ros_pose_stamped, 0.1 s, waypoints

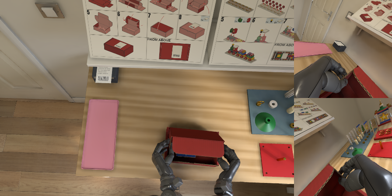R 552 -72 149, 82 44 -37, 47 -88 1, 1, tips 14 39 124, 22 56 127, 4 54 125, -12 50 121, -27 55 109. L 537 139 149, 87 -33 -36, -36 -93 0, 1, tips 14 -40 124, 22 -57 126, 5 -55 127, -12 -54 121, -27 -50 109. Base. Camera 369 202 1163, 33 6 -94, 16 -99 -1
right_pose: {position: {x: 0.5524, y: -0.0724, z: 0.1490}, orientation: {x: -0.801, y: -0.204, z: -0.547, w: 0.133}}
right_gripper: {position: 0.0012}
right_thumb: {thumb_x: 0.0143, thumb_y: 0.0391, thumb_z: 0.1236}
right_index: {index_x: 0.0223, index_y: 0.0565, index_z: 0.1268}
right_middle: {middle_x: 0.0040, middle_y: 0.0542, middle_z: 0.1251}
right_ring: {ring_x: -0.0119, ring_y: 0.0495, ring_z: 0.1211}
right_little: {little_x: -0.0273, little_y: 0.0549, little_z: 0.1091}
left_pose: {position: {x: 0.5367, y: 0.1390, z: 0.1486}, orientation: {x: 0.812, y: -0.150, z: 0.555, w: 0.102}}
left_gripper: {position: 0.0006}
left_thumb: {thumb_x: 0.0140, thumb_y: -0.0404, thumb_z: 0.1237}
left_index: {index_x: 0.0216, index_y: -0.0566, index_z: 0.1259}
left_middle: {middle_x: 0.0047, middle_y: -0.0554, middle_z: 0.1270}
left_ring: {ring_x: -0.0125, ring_y: -0.0538, ring_z: 0.1209}
left_little: {little_x: -0.0270, little_y: -0.0500, little_z: 0.1085}
base: {forward: 0.0000, left: 0.0000, turn_left: 0.000}

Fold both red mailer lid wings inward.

right_pose: {position: {x: 0.5373, y: -0.0667, z: 0.1190}, orientation: {x: -0.803, y: -0.215, z: -0.538, w: 0.141}}
right_gripper: {position: 0.0000}
right_thumb: {thumb_x: 0.0152, thumb_y: 0.0472, thumb_z: 0.1206}
right_index: {index_x: 0.0203, index_y: 0.0432, index_z: 0.1218}
right_middle: {middle_x: 0.0042, middle_y: 0.0508, middle_z: 0.1233}
right_ring: {ring_x: -0.0121, ring_y: 0.0501, ring_z: 0.1204}
right_little: {little_x: -0.0273, little_y: 0.0553, little_z: 0.1086}
left_pose: {position: {x: 0.5235, y: 0.1328, z: 0.1206}, orientation: {x: 0.814, y: -0.158, z: 0.549, w: 0.109}}
left_gripper: {position: 0.0012}
left_thumb: {thumb_x: 0.0142, thumb_y: -0.0502, thumb_z: 0.1207}
left_index: {index_x: 0.0206, index_y: -0.0480, index_z: 0.1228}
left_middle: {middle_x: 0.0048, middle_y: -0.0457, middle_z: 0.1225}
left_ring: {ring_x: -0.0121, ring_y: -0.0528, ring_z: 0.1203}
left_little: {little_x: -0.0271, little_y: -0.0514, little_z: 0.1085}
base: {forward: 0.0000, left: 0.0001, turn_left: 0.000}
